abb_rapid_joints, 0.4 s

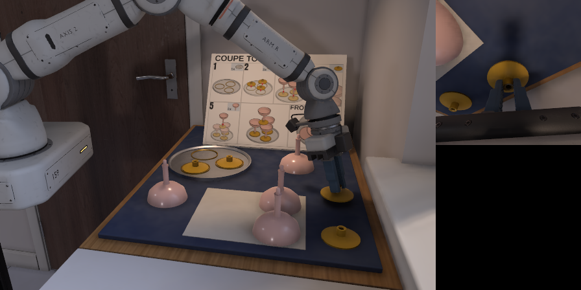R joints -2 59 68 -18 41 55, 794 -24 51, 24 -20 -95, 65 76 0, 16. Torso joints 553. Camera 582 -761 422, -6 93 -35, 100 6 -2
MoveAbsJ [-1.7,59.1,68.0,-18.1,40.6,54.6], vmax, fine, tool0;
g_MoveTo 15.7;
Set_torso [553.3];

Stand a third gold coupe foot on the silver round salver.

MoveAbsJ [-6.2,49.2,82.5,-21.8,38.0,65.1], vmax, fine, tool0;
g_MoveTo 10.9;
